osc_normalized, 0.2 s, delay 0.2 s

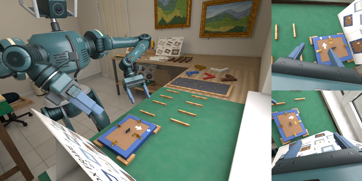R 521 -186 283, 47 41 -78, 88 -22 42, 110. L 450 129 154, 63 -27 -73, -38 -92 1, 80. Base. Camera 853 -366 496, -60 68 -42, 78 62 -9

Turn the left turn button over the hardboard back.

[0.000, 0.000, 0.000, 0.000, 0.000, 0.000, -1.00, 0.002, 0.024, 0.039, 0.000, 0.000, 0.000, -0.64, 0.000, 0.000, 0.000]
